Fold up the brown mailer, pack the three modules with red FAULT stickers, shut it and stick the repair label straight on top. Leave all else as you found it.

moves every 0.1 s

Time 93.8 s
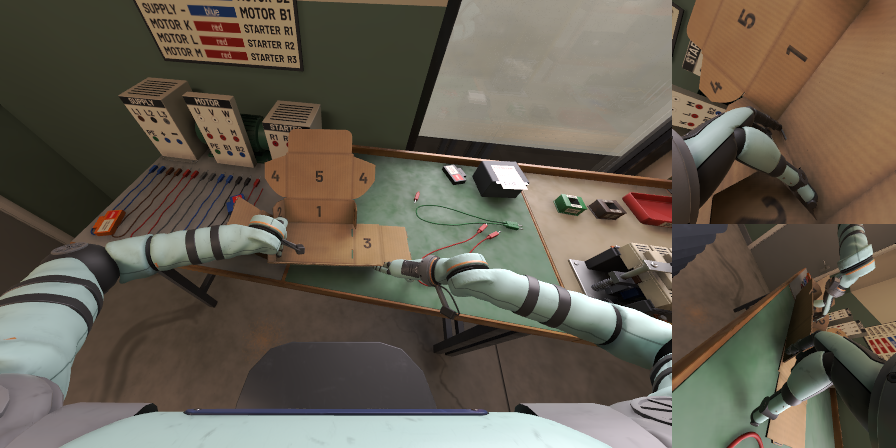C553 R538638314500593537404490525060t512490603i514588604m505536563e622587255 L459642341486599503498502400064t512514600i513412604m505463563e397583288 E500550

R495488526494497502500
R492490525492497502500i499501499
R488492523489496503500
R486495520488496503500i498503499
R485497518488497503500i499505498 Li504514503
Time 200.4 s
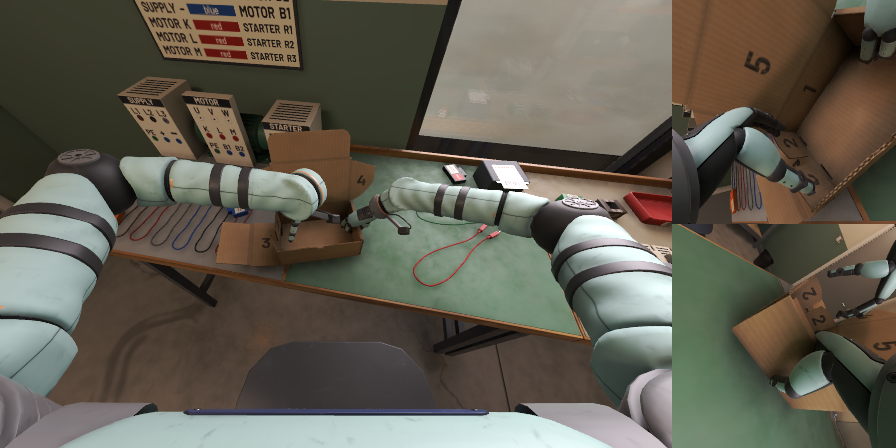C554 R513640347489597523402493483005t512531603i518548604m504549603e592571300 L471616335472595483516488402074t512504605i517418605m503418605e414555307 E500550

L501502501498503495500t500496500i500505500m500505500
L501506500498503497500t500495500m500505500
L500511499498503497500t500494500i500504500m500505500
L500514499497502497500i500504500m500505500
L500517498497502497500t500495500i500504500m500505500
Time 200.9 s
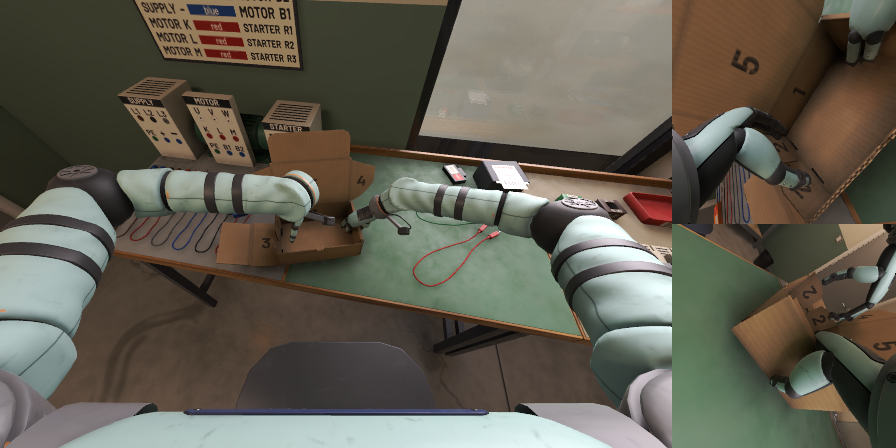C553 R513640347489597523402493483005t512531603i518548604m504549603e591571300 L472621335478596481510482402059t512497604i517424605m503425605e411560305 E500550

L501519498498502497500t500495500i500504500m500505500
L501519498498502498500t500495500i500504500m500505500
L500518498498502498500t500495500i500504500m500505500
L500515498498502498500t500495500i500505500m500505500
L500511498t500496500i500504500
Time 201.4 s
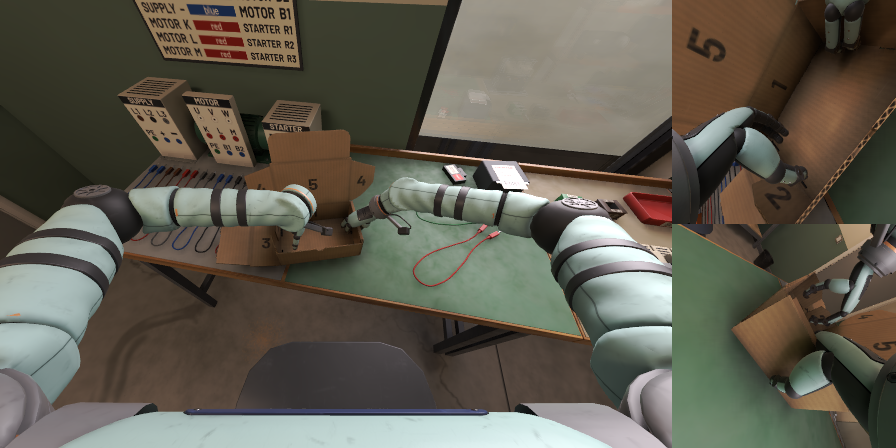C553 R513640347489597523402493483005t512531603i518548604m504549603e592571300 L472631334481595477505478403046t512490604i517430605m503432605e411568303 E500550

Lt500499500i500502500m500501500
L500501500t501491499i500506499m500503499
Lt500499500i500502500m500501500
L499499500t500495500i500504500m500503500
Lt500503500i500499500m500499500
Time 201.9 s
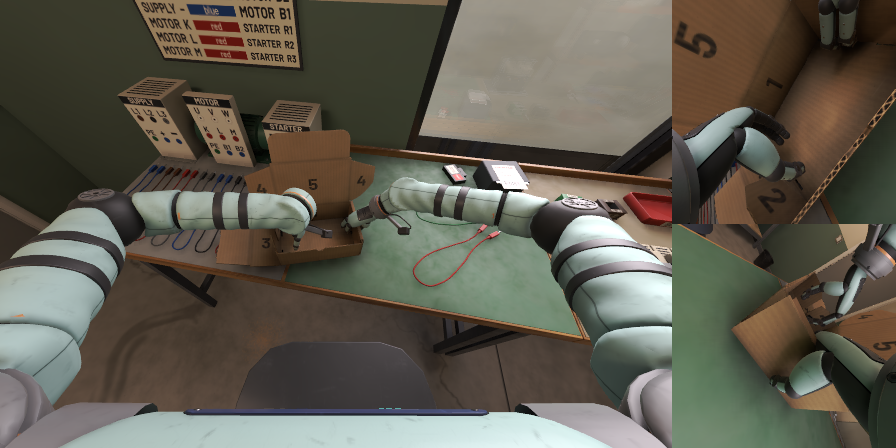C553 R513640347489597523402493483005t512531603i518548604m504549603e591571300 L472633334481595477505478403036t513484604i517435605m503435605e411569303 E500550

Lt500502500
L499499501
L499499501499500500500
hold
hold
R500504499t502517494i499493497m500497499
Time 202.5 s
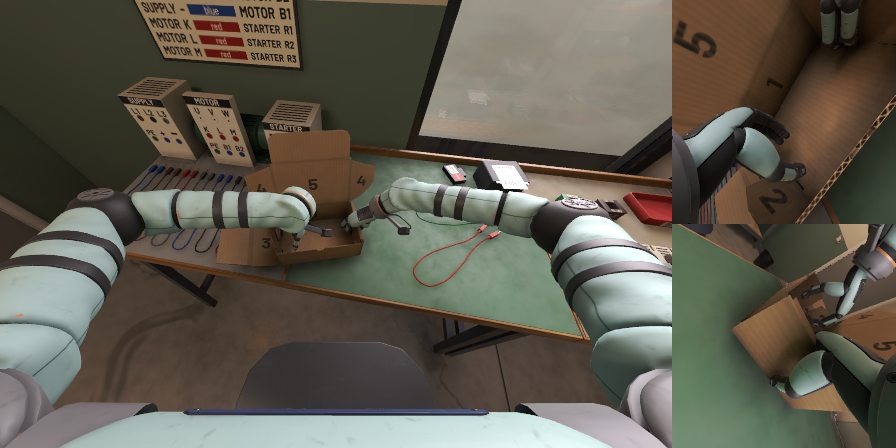C553 R513640347489597523402493483005t512531603i518548604m504549603e591571300 L472633334481595476505477403040t513487604i517434605m503434605e411569303 E500550

R500503499t504527487i499486493m500494497
R499502499t505531483i499482491m500492496
R499500499t505531482m500491496
Ri500482491
hold
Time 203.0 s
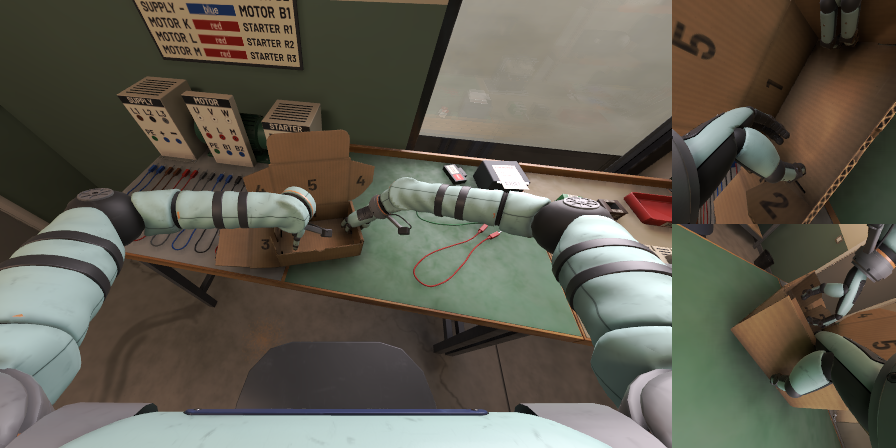C554 R513640346489597523402493483003t513532603i518548604m503548604e592571299 L472633333481595476505477403040t513487604i517434605m503434605e411569302 E500550

Rt504530483
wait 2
R500502499
R500503499
R500504499
R500506499
R500507499
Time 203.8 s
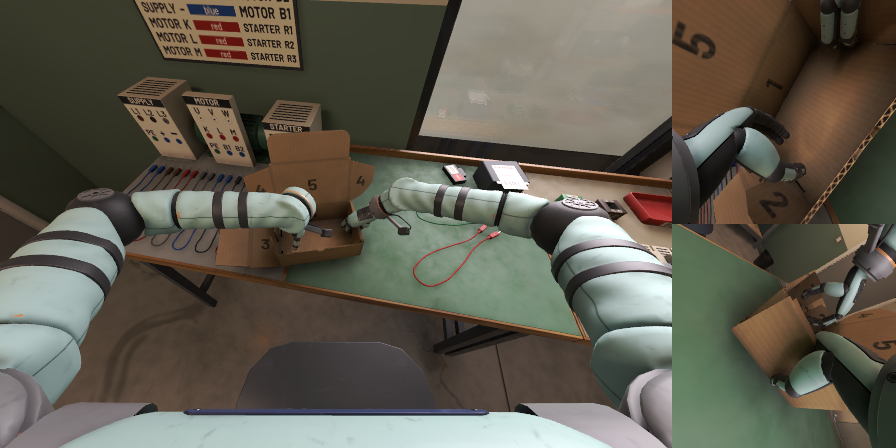C553 R513640347489597523402493483003t512532603i517548604m503548604e592572300 L472633334481595476505477403040t513487604i517434605m503434605e411569303 E500550

R500507499
hold
hold
R500509499
R500510499
R500512499
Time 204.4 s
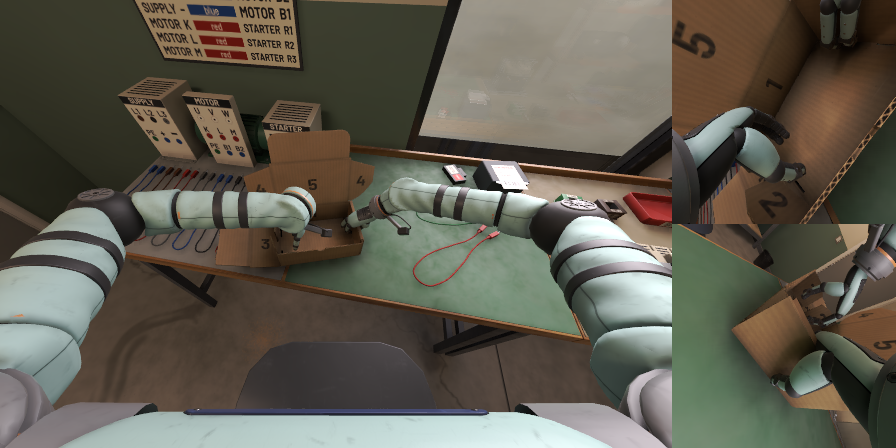C553 R513640347489597523402493483003t512532603i517548604m503548603e591572300 L472633334481595476505477403040t513487604i517434605m503434605e411569303 E500550

R500513499
R500514499
R500515499
hold
R500515499
hold
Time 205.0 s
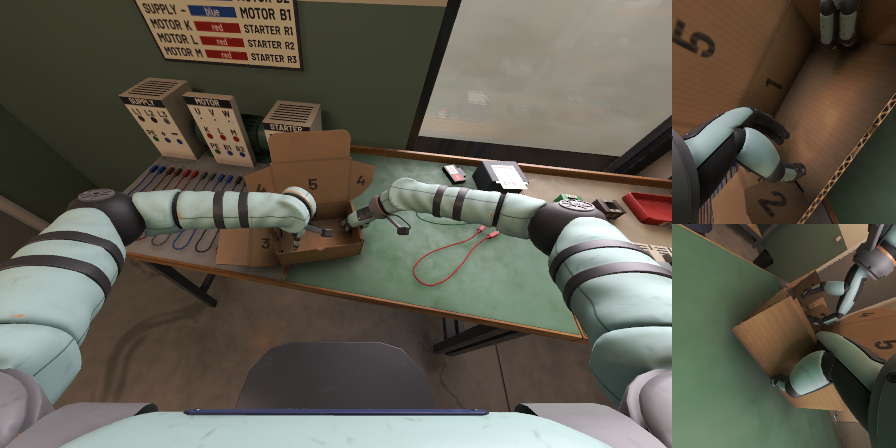C553 R513640348489597522402493483003t512532603i517547604m503548603e591572301 L472633334481595476505477403040t513487604i517434605m503434605e411569304 E500550

hold
R501513499501499500500 L496486501504498497500
R501511500 L493473501507496494500
R501508500501498500500e499504499 L492468501508495492500
R502506500e499502499 L491468501509494491500
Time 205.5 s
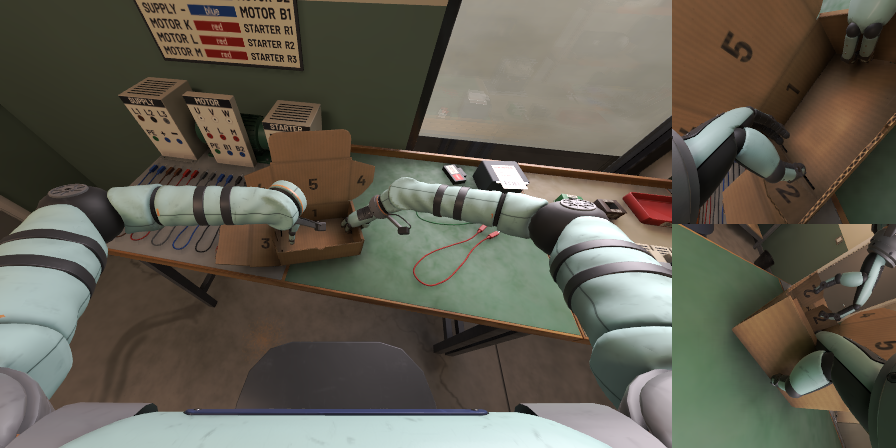C553 R513640347489597522402493482003t512532603i517548604m503548603e591572300 L470623334489598484509485401040t513487604i517434605m503434605e405564301 E500550

R502504500 L489475500510494491500
R502503500501499500500 L486484499509495490500
L476494498509495488500
L466501497510496486500
L467504496509497487500
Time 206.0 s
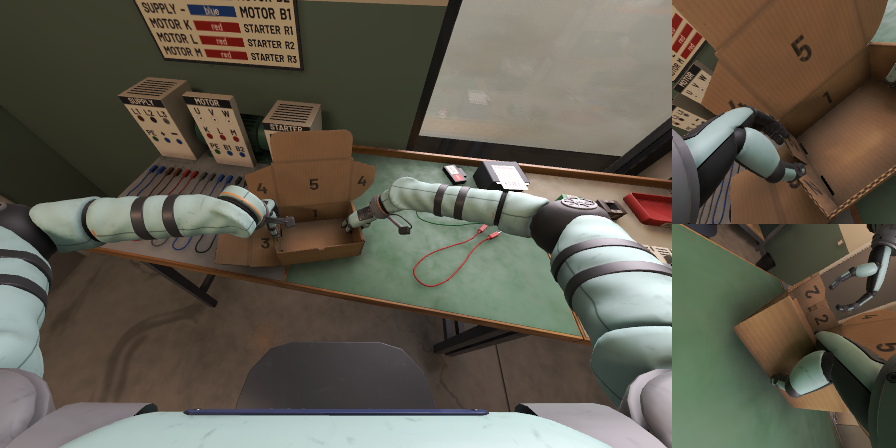C553 R514640347489597523402493481003t512533603i517548604m503549604e592571300 L459617334512599503517501401040t513487604i517434605m503434605e387563288 E500550

L474507497507498490500
L485517498504499493500
L496527499501500496500
L500528500500500498500
L502523500
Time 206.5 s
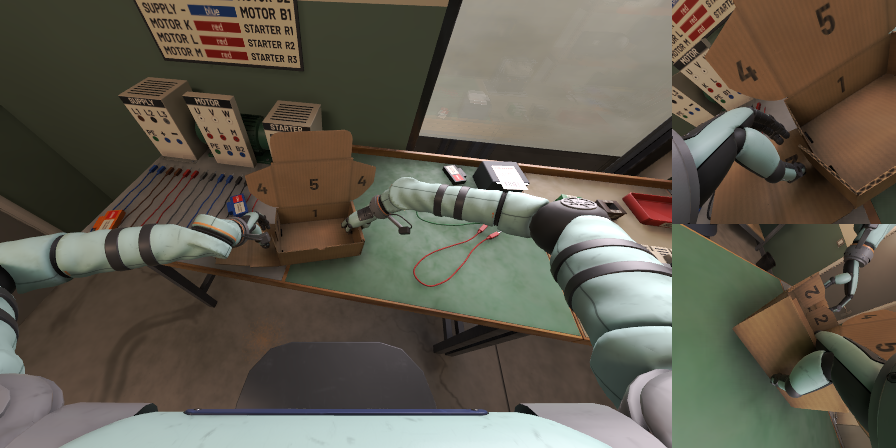C553 R514640347489597523402493481003t512533603i517548604m503549604e592571300 L452627334524597509519505402040t513487604i517434605m503434605e380568277 E500550

L506513500
L511504501
L516500502e510506511
L518499503e512506513
L515499503
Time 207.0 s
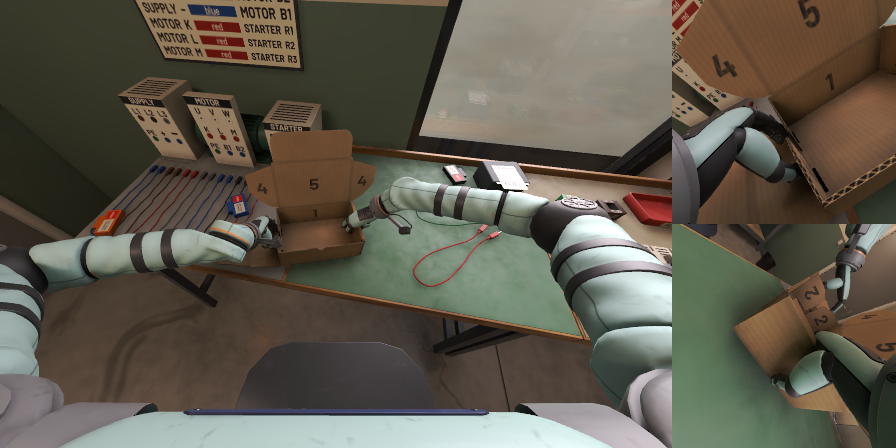C553 R514640347489597523402493481003t512533603i517548604m503549604e592571300 L458631335524597509519505402040t513487604i517434605m503434605e385573281 E500550

L510497501
L504491500
L499483499t500502500i501499500m500499500
L496476499500502500500
L495471499501504501500t500503500i500497500m500497500
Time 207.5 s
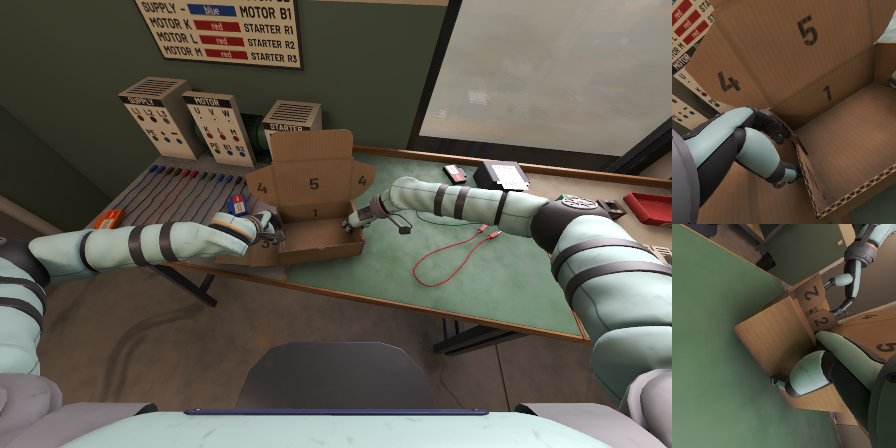C553 R514640347489597523402493481003t512533603i517548604m503549604e592571300 L460625335524597509518505402041t512488604i518434605m503433605e384570282 E500550

L493466498501507503500t500503500
L491464498501511505500i500497500
L488470498502515505500t500504500i500496500m500496500
L486478497502518505500t500502500i500498500m500498500
L484482496504522507500t500506500i500495500m500495500e484470480
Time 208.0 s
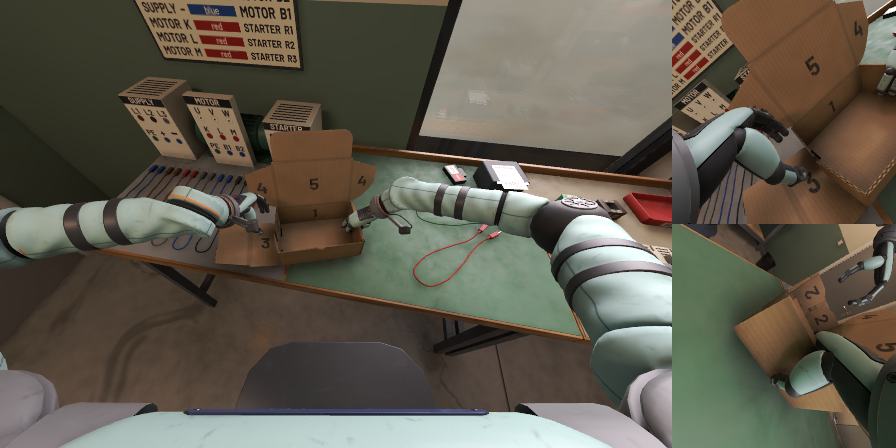C553 R514640347489597523402493481003t512533603i517548604m503549604e592571300 L454609334518598507494509401050t512492604i518429605m503429605e377555276 E500550

L482484496506526507500t500502500i500498500m500498500
L481486495506529507500t500507500i500494500m500494500
L481487495506530508500t501502500i500498500m500498500
L482489495506529507500t501507500i500493500m500493500
L484490496506527506500t500501500i500499500m500498500
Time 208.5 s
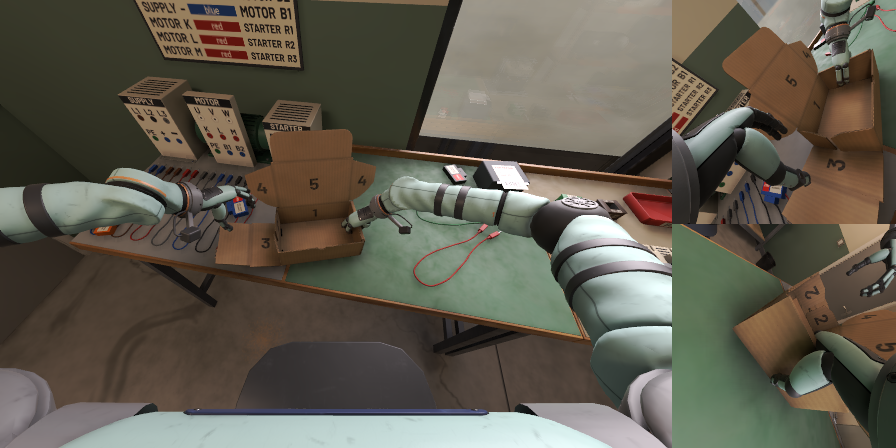C553 R514640347489597523402493481003t512533603i517548604m503549604e592571300 L443602331510599511443515419060t513497604i518424605m503424605e371539264 E500550

L487491497505522505500t500507500i500494500m500493500
L490493498504517504500i500495500
L495496499502510502500
L500498499
hold
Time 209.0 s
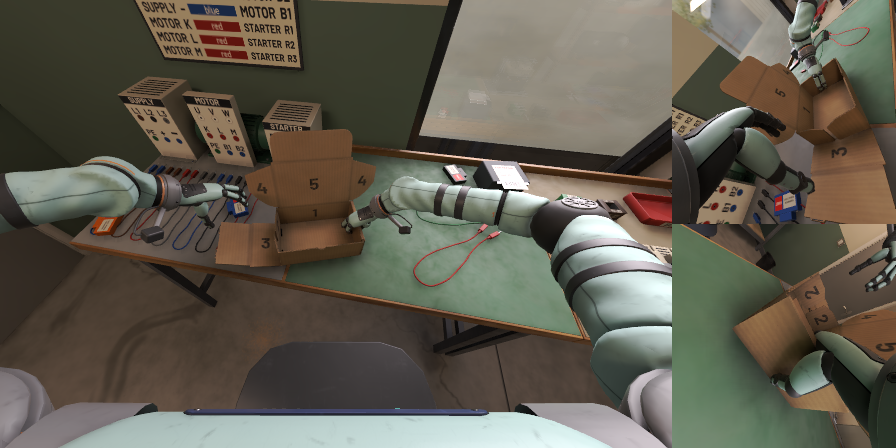C553 R514640347489597523402494481003t512533603i517548604m503549604e592571300 L438599331508598515424516437074t513504604i518417605m503417605e370535260 E500550

hold
hold
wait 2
L503499499
hold
hold
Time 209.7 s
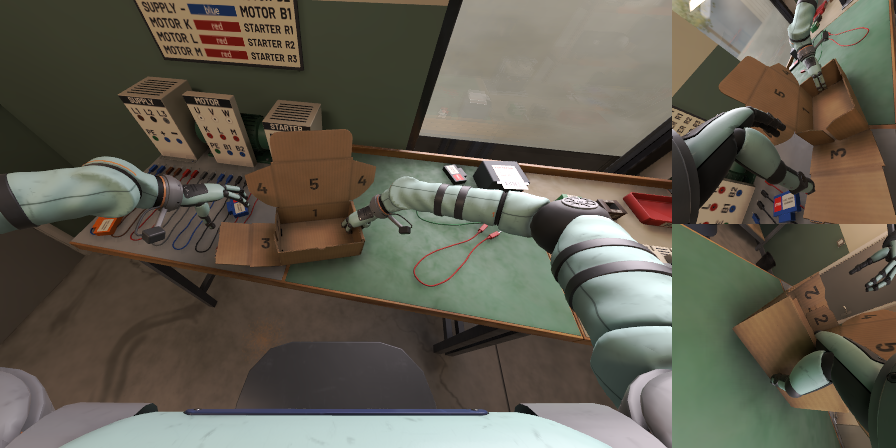C553 R514640347489597523402494481003t512533603i517548604m503549604e592571300 L439599330508599515424516437074t513504604i518417605m503417605e370535260 E500550

hold
L495503499501504498500t500497500i500502500m500501500
R501504500501500499500 L490508498501509495500t500490501i500507501m500504500
R500504500501500498500 L486511498501511494500t500495500i500506500m500505500
R499504500501500497500 L484512498502512493500t500490501i500507501
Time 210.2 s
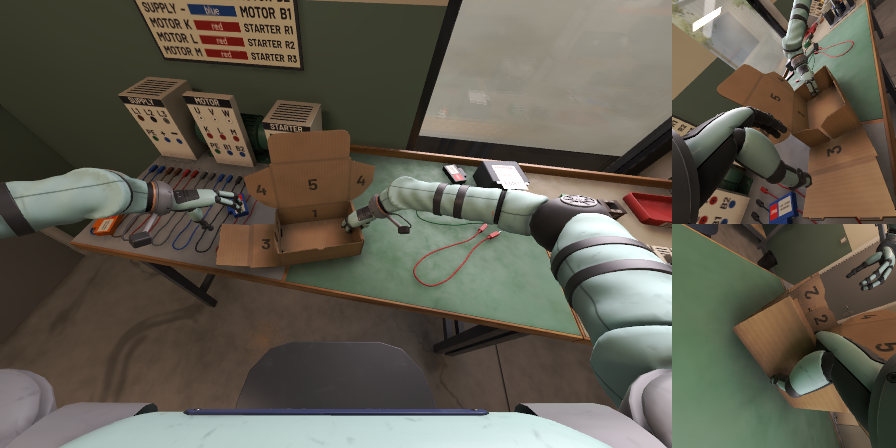C553 R514640347491597523402496481003t512532603i517548604m503548604e591570301 L434603330517597515418522448063t513498605i518423606m503421605e369537258 E500550

R499504500501500497500 L484512498502514492500t500500499i500500499
R499504499501500498500 L483512498502514491500t500497500i500504500m500505501
R499504499501500499500 L484512498503514491500t500498499m500505500e498529497
R499505500500500499500 L485512498503514491500t500496500i500505500m500505500e499540496
L485512498502512492500t500496500i500505500m500505500e501545495
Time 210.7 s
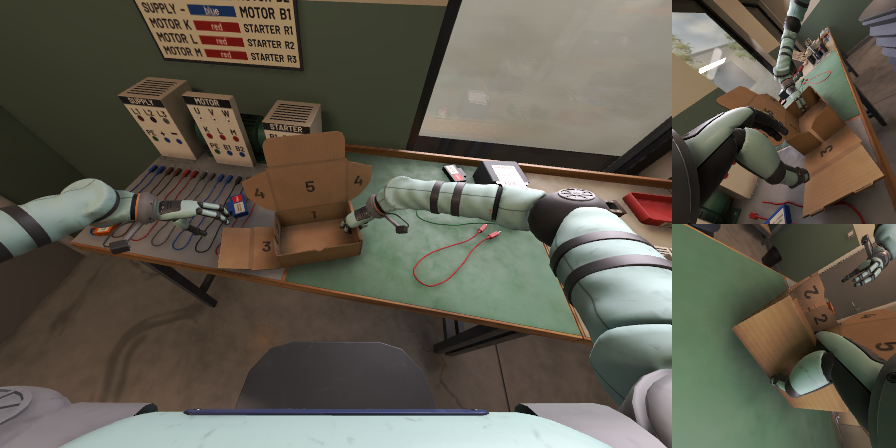C553 R513640347495597524402500482003t512532603i517548604m503548604e590568302 L425610329537592512412539472053t513493604i518428605m503427605e367552255 E500550

L486511498501510493500t500495500i500504500m500505500e504543496
L489508499501509495500i500505500m500505500e506535499
L492506499501507497500t500496500i500504500m500505500e506526500
L496504499t500494500i500505500m500502500
L499500500500501500500t501483498i500511499m500506499
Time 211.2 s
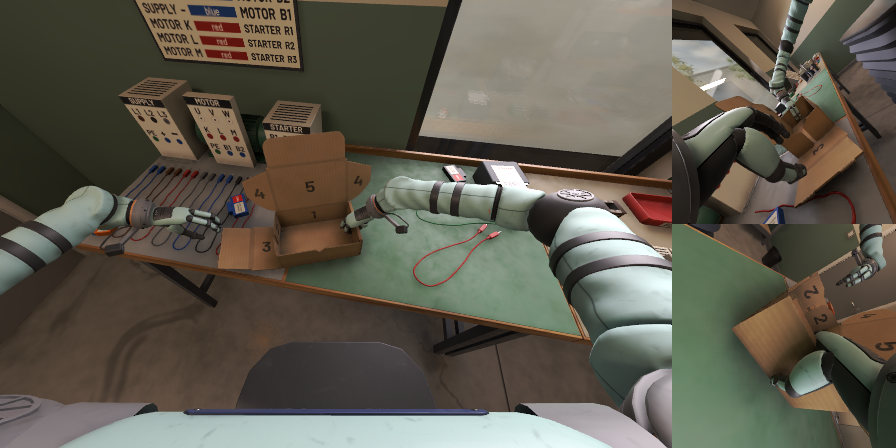C553 R513640347495597524402500482003t512532603i517548604m503548604e590569302 L421614328544589508412545484040t513487605i518435605m503433605e369569254 E500550

Lt500498500i500502500m500501500
L501499500t500503500i500498500
L501501500
L501513500e504516499
L501526499e509530498
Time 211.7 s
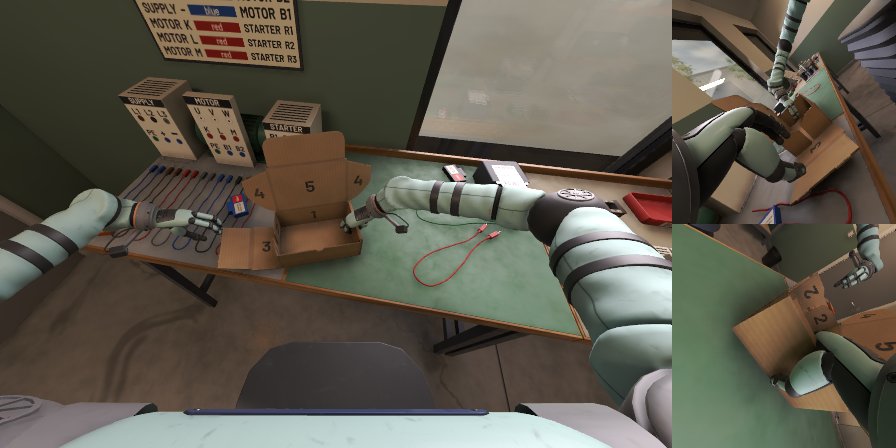C553 R513640347495597524402500482003t512532603i517548604m503548603e590568302 L421618328544589508412545484039t513487604i518435605m503434605e370571254 E500550

L501533499e513536497
L501533500500499500500e515534498
L504525500e512525499
L507515500e509517500
L512508501e509514501
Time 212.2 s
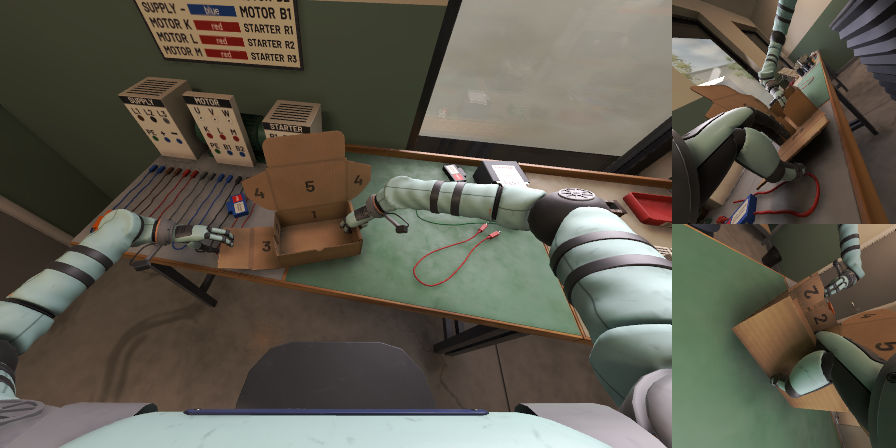C553 R513640347495597524402500481003t512532603i517548604m503548603e590568302 L423632328545589508413545483040t513487604i518434605m503434605e377587253 E500550

L516503503
L518493504
L517482503
L517472503
L518466503
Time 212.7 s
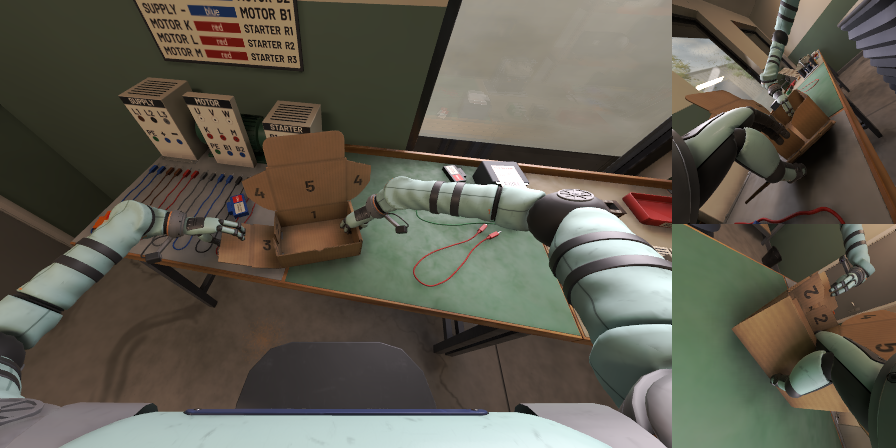C553 R513640347495597524402500481003t512532603i517548604m503548603e590569302 L433624330544589509412545483040t513487604i518434605m503434605e378587255 E500550

L521467504500500501500
L525472505499500503500
L527477505499500504500
L528481505499500505500
L528484505499500506500
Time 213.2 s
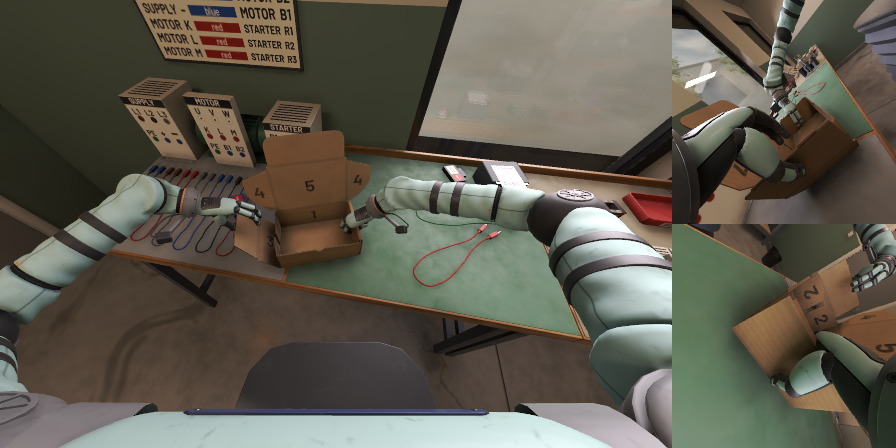C553 R513640347495597524402500482003t512532603i517548604m503548603e590569302 L447611332537593507409538482040t513488604i518434605m503434605e377581262 E500550

L528486506499500507500t500499500
L528489506498500508500
L528492505498501508500
L529493505499500507500
L529495506499500507500
